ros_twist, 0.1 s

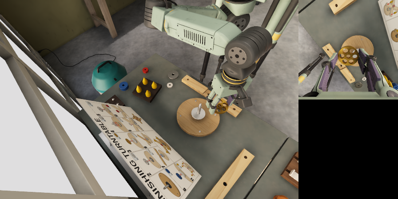R 591 207 154, 0 0 -100, 87 -50 1, 57. Base. Camera 914 292 661, -27 -47 -84, -73 67 -14

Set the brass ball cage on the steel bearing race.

twist: {linear: {x: 0.068, y: -0.172, z: -0.026}, angular: {x: -0.01, y: -0.01, z: 0.14}}
gripper: {position: 0.050}
cmd_vel: {linear: {x: 0.000, y: 0.000}, angular: {z: 0.00}}
